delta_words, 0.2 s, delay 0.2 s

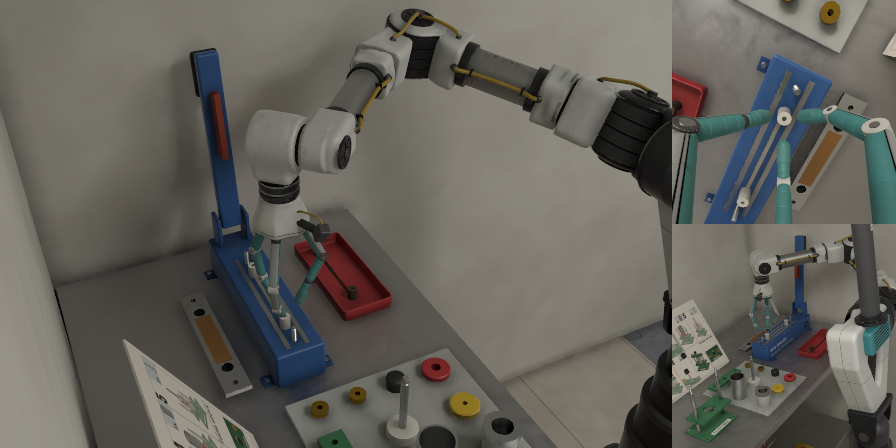R -92 793 926, -1 100 -1, -94 -1 -34, 32, tips 0 -22 199, 19 12 200, -20 11 199. Base. Camera 918, -1 57 82, 100 1 0

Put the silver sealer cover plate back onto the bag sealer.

R up 4 tipaway 1 tipright 1 open 1t500501500i500500500m500500500 B500500500
